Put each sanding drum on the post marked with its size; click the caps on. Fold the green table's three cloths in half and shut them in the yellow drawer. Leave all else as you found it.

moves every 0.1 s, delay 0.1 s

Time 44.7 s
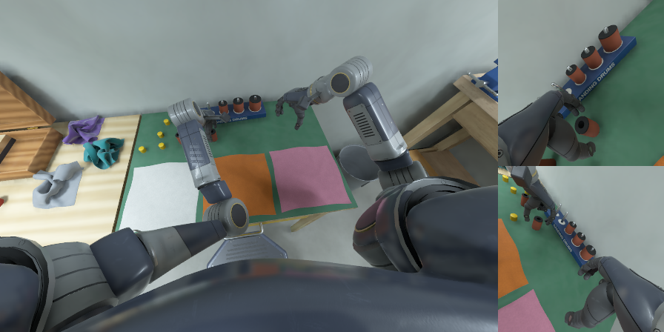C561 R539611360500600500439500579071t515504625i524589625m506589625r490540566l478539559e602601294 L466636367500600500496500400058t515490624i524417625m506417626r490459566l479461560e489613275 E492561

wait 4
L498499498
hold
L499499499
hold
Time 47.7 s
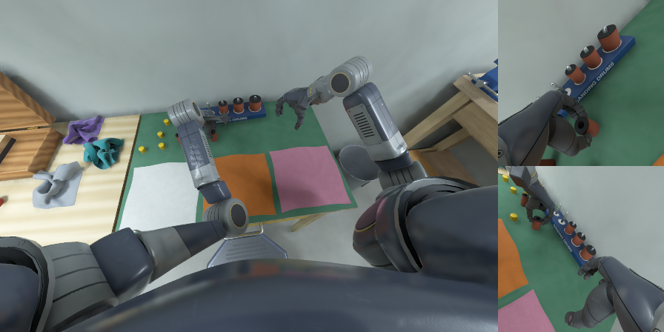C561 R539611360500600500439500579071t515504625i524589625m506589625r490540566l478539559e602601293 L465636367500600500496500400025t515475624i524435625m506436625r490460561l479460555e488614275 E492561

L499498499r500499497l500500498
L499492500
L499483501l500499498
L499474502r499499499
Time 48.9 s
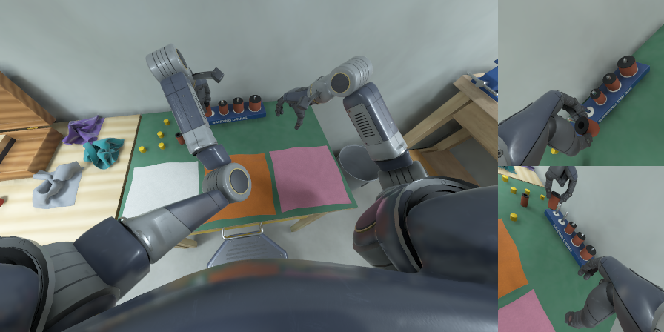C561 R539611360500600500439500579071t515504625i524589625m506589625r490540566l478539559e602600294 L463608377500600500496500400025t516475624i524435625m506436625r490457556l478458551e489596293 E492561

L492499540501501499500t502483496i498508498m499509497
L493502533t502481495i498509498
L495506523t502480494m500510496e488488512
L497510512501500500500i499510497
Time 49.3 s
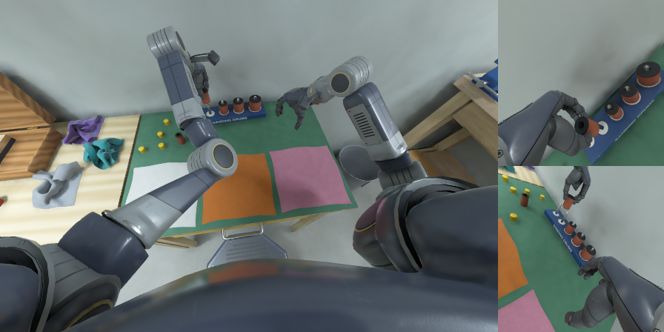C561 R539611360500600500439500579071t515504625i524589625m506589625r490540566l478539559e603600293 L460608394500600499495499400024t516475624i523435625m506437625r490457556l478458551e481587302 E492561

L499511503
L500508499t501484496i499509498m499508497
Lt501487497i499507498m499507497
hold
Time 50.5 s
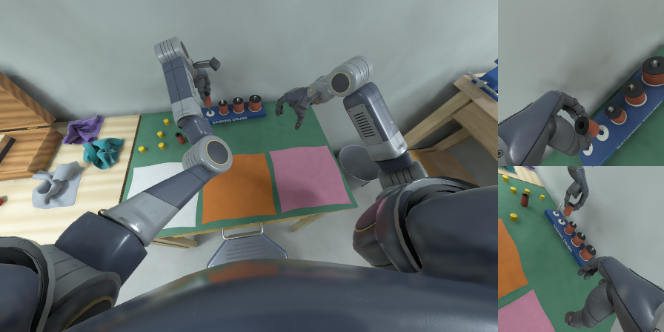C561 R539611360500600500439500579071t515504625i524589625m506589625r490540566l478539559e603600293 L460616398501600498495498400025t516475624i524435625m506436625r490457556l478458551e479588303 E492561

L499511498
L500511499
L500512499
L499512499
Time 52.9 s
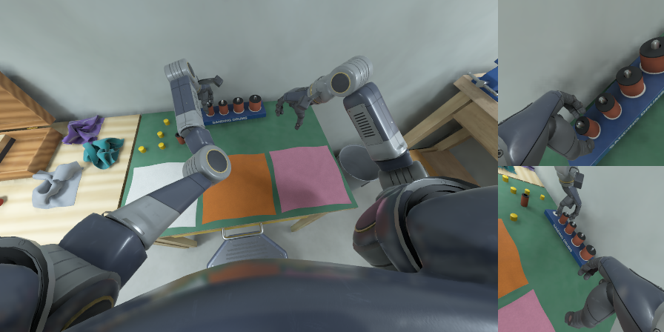C561 R539611360500600500439500579071t515504625i524589625m506589625r490540566l478539559e603600293 L460629398501600498495498400048t515485624i524422625m506422626r490459561l478460555e477594301 E492561

Lr500500502l500500502
hold
Lr500500502
Lr500500502l500500501
Lr500500502
hold
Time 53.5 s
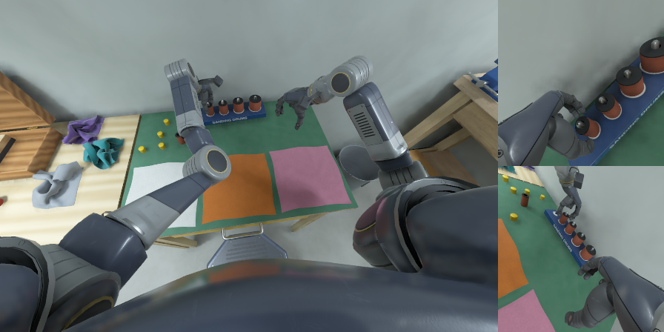C561 R539611360500600500439500579071t515504625i524589625m506589625r490540566l478539559e603600293 L460629398501600498495498400049t515485625i523421625m506422626r490460565l478461559e477594301 E492561

L499498498t500501500i500499500m500499500
L499492498
L500485499
L500476499
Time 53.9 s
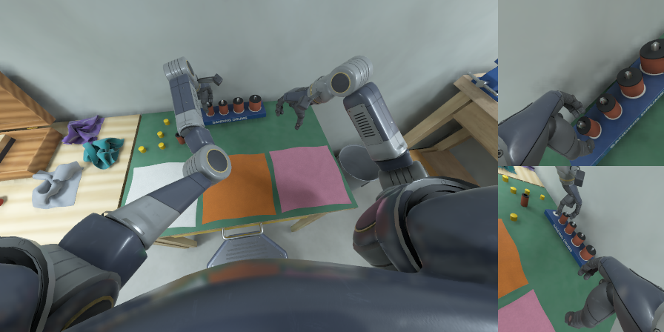C561 R539611360500600500439500579071t515504625i524589625m506589625r490540566l478539559e603600293 L460627398501600498495498400050t515486625i523421625m506421626r490460566l478460559e478593301 E492561

L498469497e503485506
L492472490500499500500e505489503
L487479482500498500500
L481489474500498501500
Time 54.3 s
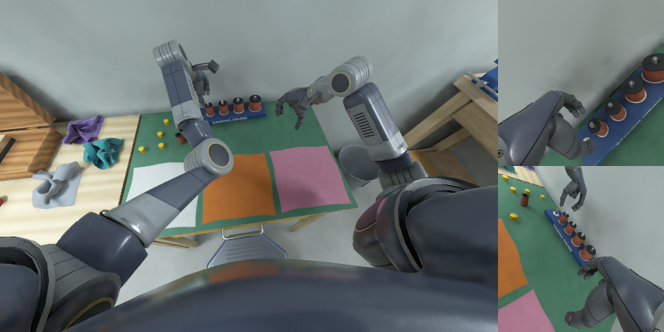C561 R539611360500600500439500579071t515504625i524589625m506589625r490540566l478539559e602600293 L458615395501600498496498400050t515486625i523421625m506421626r490460566l478460559e479589302 E492561

L476496468500497501500
L474499465501496500500
L473500465501496500500
L473502466500497500500
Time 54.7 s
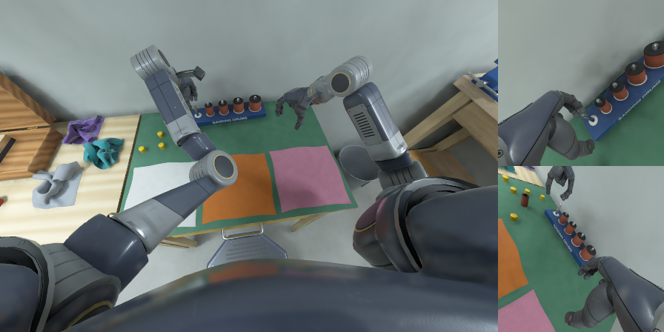C561 R539611360500600500439500579071t515504625i524589625m506589625r490540566l478539559e602600293 L448613382500600500501500400050t515486625i523421625m506421626r490460566l478460559e482595298 E492561

L475504467500497500500e499511492
L476511468500497500500e499513490
L478518471e497517489
L482526478499499500500
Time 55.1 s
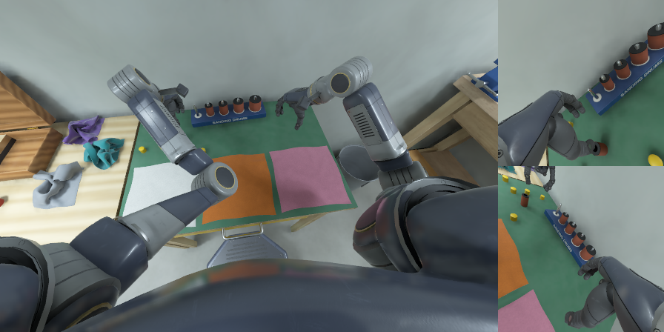C561 R539611360500600500439500579071t515504625i524589625m506589625r490540566l478539559e602601293 L437617368500600501505501400050t515486625i523421625m506421626r490460566l478460559e481602293 E492561

L487532484499499500500
L493532491
L497528496
L499521499
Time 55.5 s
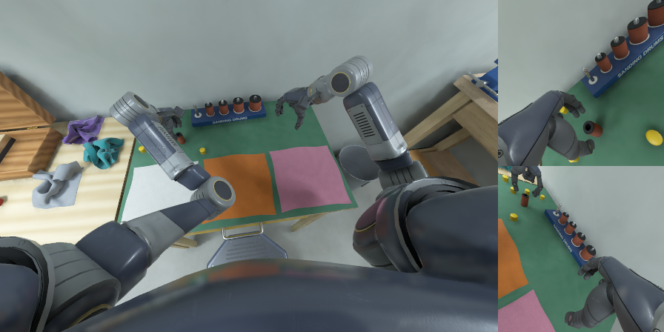C561 R539611360500600500439500579071t515504625i524589625m506589625r490540566l478539559e603600294 L432630362500600500506500400050t515486625i523421625m506421626r490460566l478460559e480610287 E492561

L500515499
L500508499
hold
hold
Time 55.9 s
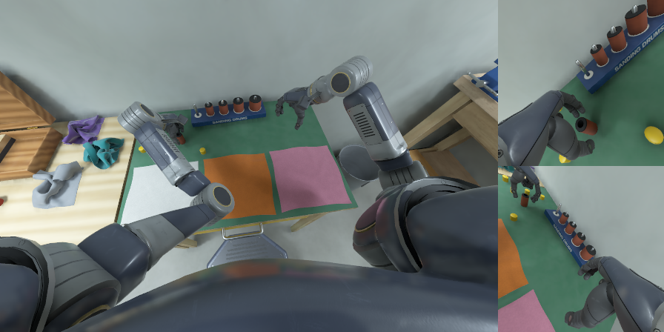C561 R539611360500600500439500579071t515504625i524589625m506589625r490540566l478539559e603600294 L432636362500600500506500400050t515486625i523421625m506421626r490460566l478460559e479613284 E492561

Lt500495500i500504500m500505500
Li500505500m500506500
Lt500495500i500505500m500506500
Lt499496500i500505500m500506500
Lt499496500i500505500m500506500
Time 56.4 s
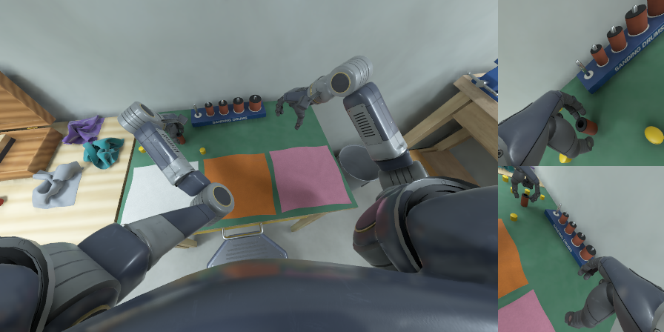C561 R539611360500600500439500579071t515504625i524589625m506589625r490540566l478539559e603600294 L432636362500600500506500400040t516481625i523426626m506427626r490460566l478460559e479613284 E492561

Lt500496500i500505500m500506500
Lt500495500i500505500m500506500
Lt500495500i500505500m500506500
Lt500495500i500505500m500506500
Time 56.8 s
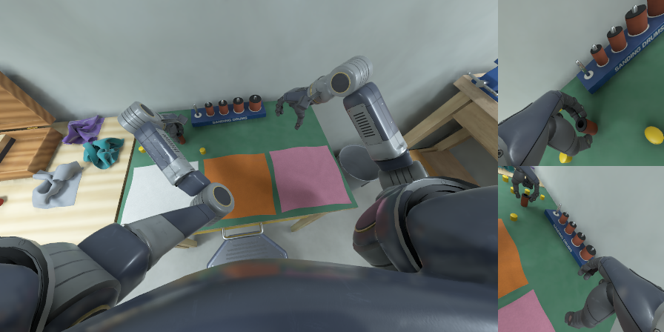C561 R539611360500600500439500579071t515504625i524589625m506589625r490540566l478539559e603600294 L432636362500600500506500400028t515476625i523432626m506435626r490460566l478460559e479613284 E492561

Lt500495500i500506500m500506500
Lt500497500i500506500m500502499
Li500501500m500502499
Lt501490497i499503498m500505497r500500499l501500499
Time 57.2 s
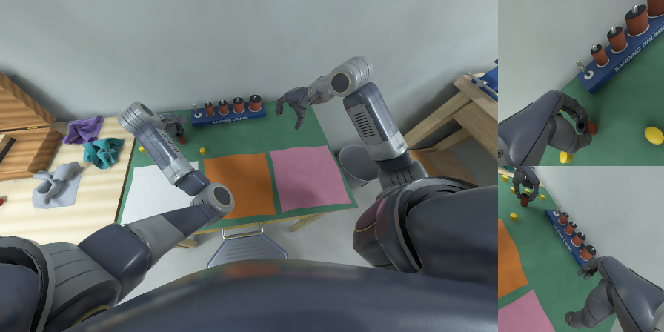C561 R539611360500600500439500579071t515504625i524589625m506589625r490540566l478539559e603600294 L432636362500600500506500400021t515474625i524437626m506438626r490460566l478460559e479613284 E492561

Lt501483495i499506498m500509497r500500497l501500497
Li499507498m500508497
Lt501486496m500508497r500500497
Lr500500497l500500498
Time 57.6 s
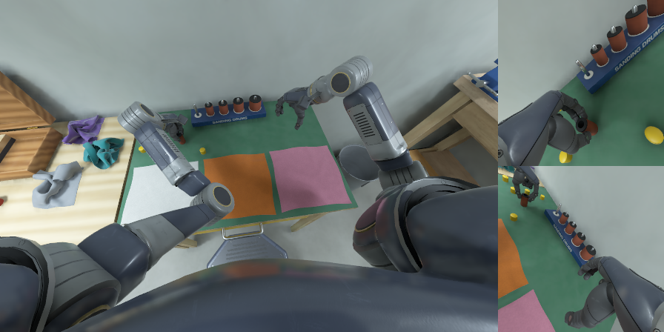C561 R539611360500600500439500579071t515504625i524589625m506589625r490540566l478539559e603600294 L432636362500600500506500400018t516471624i524437626m506439626r490460563l479460557e479613284 E492561

Ll500500498
Lr500500497l500499498
L500498499
L500493500i499507498r500499497l500499498
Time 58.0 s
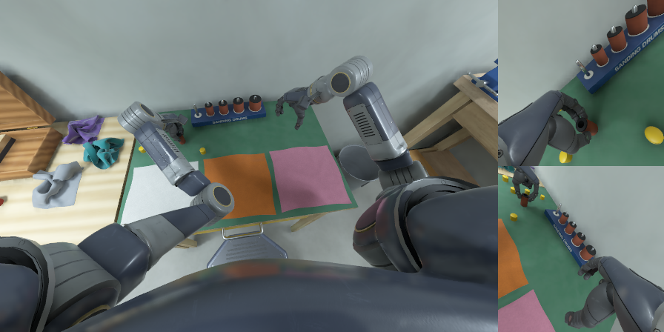C561 R539611360500600500439500579071t515504625i524589625m506589625r490540566l478539559e603600294 L432636362500600500506500400018t516471624i524437626m506439626r490460560l479460554e479613284 E492561

L500485501e503491508
L500476502e504486512
L501470503r500499498l500499498e502484515
L501464504e501482518
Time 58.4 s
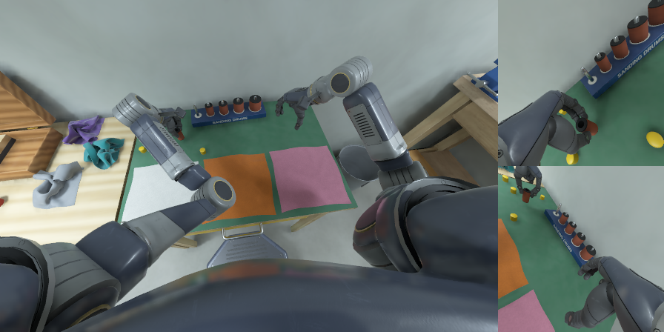C561 R539611360500600500439500579071t515504625i524589625m506589625r490540566l478539559e603601293 L433628363500600500506500400018t516471624i524437626m506439626r490459558l478459553e480610287 E492561

L502461505e501480519
L503464508r499498499e500479518
L505470512e499480516
L508478519500501500500e499481514
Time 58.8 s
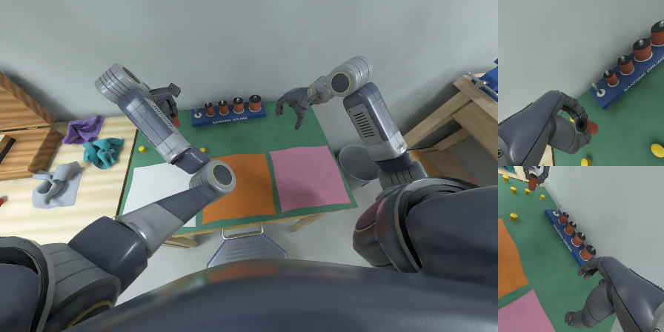C561 R539611360500600500439500579071t515504625i524589625m506589625r490540566l478539559e603600293 L434613367500600500506500400018t516471624i524437626m506439626r490457556l478458551e480601295 E492561

L510486526500502500500
L513493532500502500500
L514498535501502500500t500486496i499508497m500509496
L514499536501503500500t500484495i499509497m499510496
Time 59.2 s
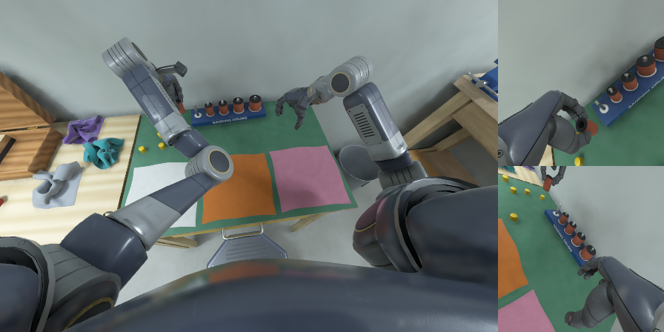C561 R539611360500600500439500579071t515504625i524589625m506589625r490540566l478539559e603600293 L440607380500600499504499400018t516471624i524437626m506439626r490457556l478458551e479593300 E492561

L515500534501503500500t501482494i498509497m499511495
L512503527t501480494i498509497
L508507519501501500500
L503510509t501481494
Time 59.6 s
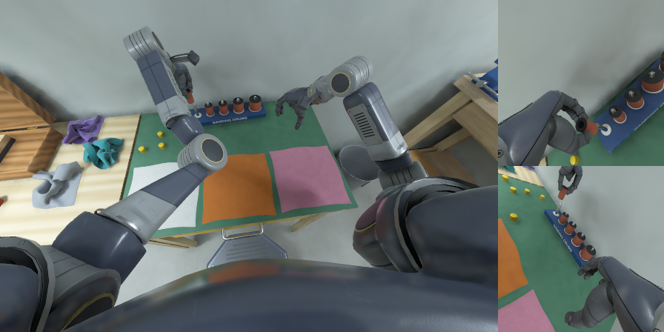C561 R539611360500600500439500579071t515504625i524589625m506589625r490540566l478539559e603600293 L445608393500600499500499400017t515471624i523438625m506440625r490457556l478458551e476588305 E492561

L501511502
L499507499
hold
hold
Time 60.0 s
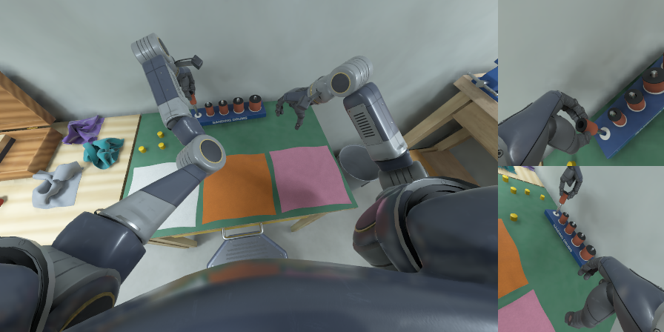C561 R539611360500600500439500579071t515504625i524589625m506589625r490540566l478539559e603600293 L446612395500600500500500400017t515471624i523438625m506440625r490457556l478458551e475589305 E492561

hold
L500502498
L500504498
L500506499
L500508499e501501499
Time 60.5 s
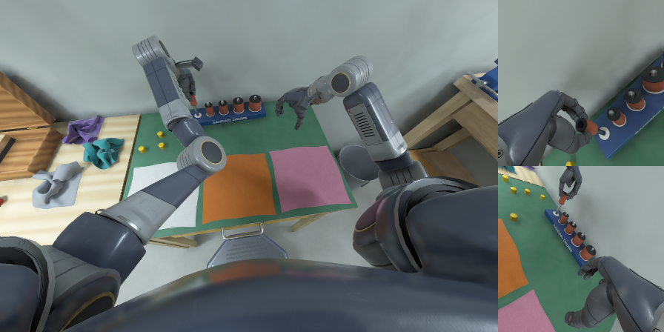C561 R539611360500600500439500579071t515504625i524589625m506589625r490540566l478539559e603600293 L446613395500600500500500400017t515471624i523438625m506440625r490457556l478458551e475589304 E492561

L499511499e501502498
L500512499
L499511499
L499511498
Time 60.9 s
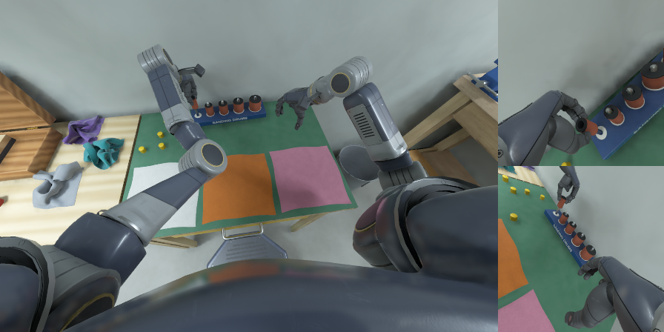C561 R539611360500600500439500579071t515504625i524589625m506589625r490540566l478539559e603601293 L446619395500600500500500400018t515471624i524437625m506440625r490457556l478458551e475591303 E492561

L499512498
L499512499
L500511499
L499511498
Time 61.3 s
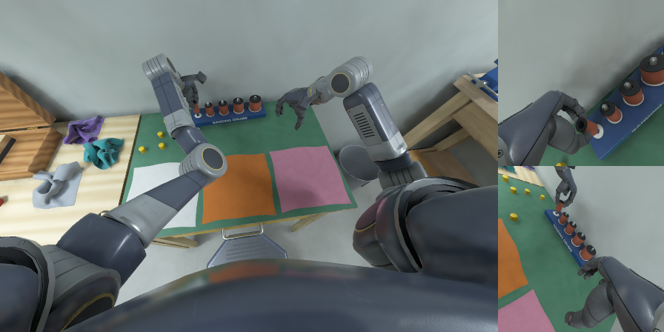C561 R539611360500600500439500579071t515504625i524589625m506589625r490540566l478539559e603601293 L446624395500600500500500400018t515471624i524437625m506440626r490457556l478458551e475594302 E492561

L500510499
L499508499
L499506499
L499504499
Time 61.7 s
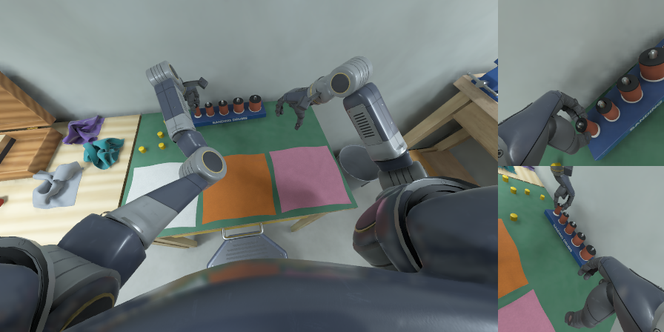C561 R539611360500600500439500579071t515504625i524589625m506589625r490540566l478539559e603601293 L446628395500600500500500400018t515472624i524437625m506440626r490457556l478458551e475596301 E492561

hold
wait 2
Lt500490497i499505498m500505498
Lt500499500i500501500m500501500
Lt500501500i500498500m500499500
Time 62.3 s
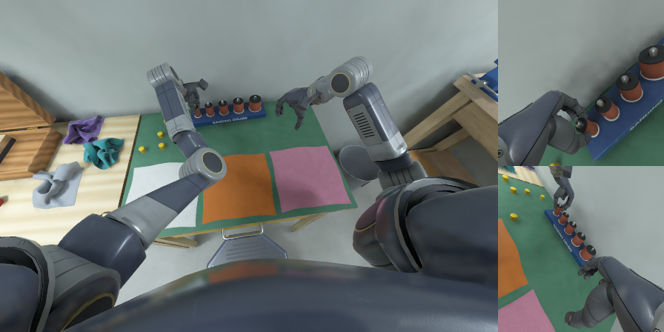C561 R539611360500600500439500579071t515504625i524589625m506589625r490540566l478539559e603601293 L446629395500600500500500400019t515472624i524437625m506439626r490457556l478458551e474596301 E492561

Lt500502500i500497500m500497500
Lt500503500i500496500m500496500
Lt500507500i500492500m500489500r500501502l500501501
Lt500508500i500491500m500488499r501504504l500500503
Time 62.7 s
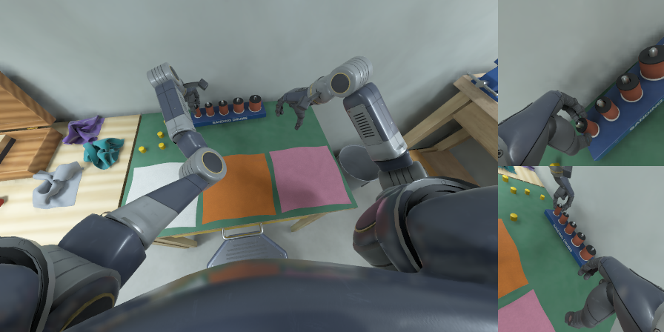C561 R539611360500600500439500579071t515504625i524589625m506589625r490540566l478539559e603601293 L446629395500600500500500400025t515475624i524434625m506436626r490457556l478458551e474596301 E492561

Lt500505500r500501505l500501503
Lr500501503l501502506
Lr500499505
Ll500500503
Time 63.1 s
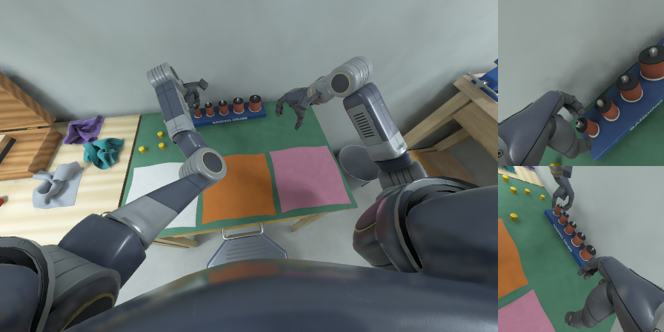C561 R539611360500600500439500579071t515504625i524589625m506589625r490540566l478539559e603601293 L446629395500600500500500400042t515482624i524425625m506425625r490459560l478460555e474596301 E492561

Ll500500502
Lr500500502
hold
Lr500501501
L500496498t500497500i500501500r500501501
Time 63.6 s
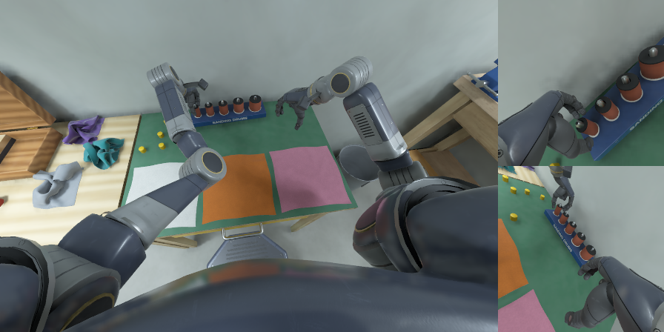C561 R539611360500600500439500579071t515504625i524589625m506589625r490540566l478539559e603601293 L446629395500600500500500400042t515482624i524425625m506424625r490459565l478461559e474596301 E492561

L500488498t500492499i500503500m500503500r500500499l501500499
L498479499t500498500i500501500m500501500r500500501l501500501
L497473499t500502500
L489474497500499499500
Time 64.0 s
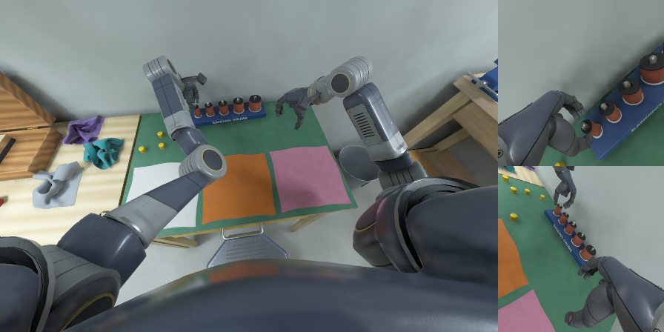C561 R539611360500600500439500579071t515504625i524589625m506589625r490540566l478539559e602601293 L446623395500600500500500400036t515477624i524427625m506426625r490459566l479461559e475595302 E492561

L478481495500497499500i500499500e495489508
L468489493500495500500
L461496492500494500500
L458502492500493500500
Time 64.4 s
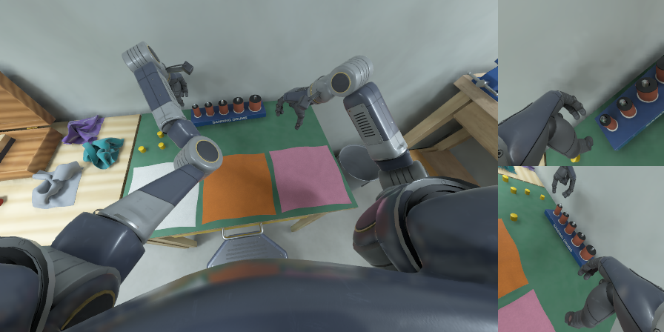C561 R539611360500600500439500579071t515504625i524589625m506589625r490540566l478539559e602600293 L435616393500600500505500400040t515481624i524426625m506425625r490460566l479461560e472590305 E492561

L459507492500494500500
L463514492500495500500
L468523493500496500500
L473530494501497500500e488509497
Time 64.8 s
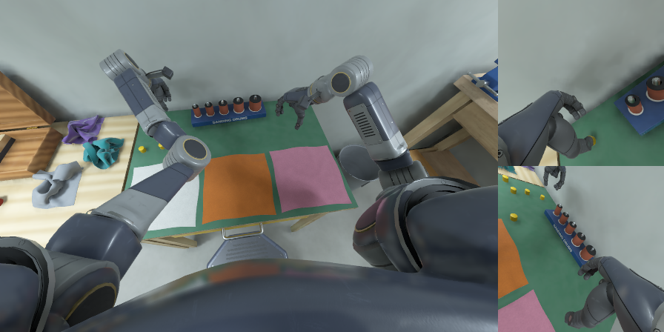C561 R539611360500600500439500579071t515504625i524589625m506589625r490540566l478539559e603600293 L419620390500600500514500401040t515481624i524426625m506425625r490460566l479461560e465592306 E492561

L478534495501498500500
L486534496500499500500
L493531498
L498525499
